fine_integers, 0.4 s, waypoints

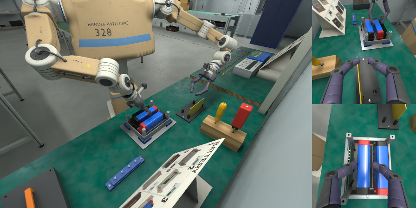R 335 46 98, -16 47 -87, 94 34 2, 37, tips 0 -26 146, 0 28 147. L 358 326 154, 18 -75 -64, -97 -24 0, 18, tips 0 18 146, 0 -17 147. Base. Camera 845 -132 578, -70 33 -63, 41 91 2
33514,4583,9785,-15427,-22068,-4280,3683,0,-2576,14569,0,2767,14683,35828,32595,15441,19284,-15115,9007,1780,0,1756,14608,0,-1684,14653,0,0,0

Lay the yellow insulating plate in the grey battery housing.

34082,2791,16489,-15033,-20658,-5313,3498,0,-2568,14570,0,2563,14672,37380,35755,11159,20277,-14196,9512,1764,0,1716,14628,0,-1717,14664,-1,7,4
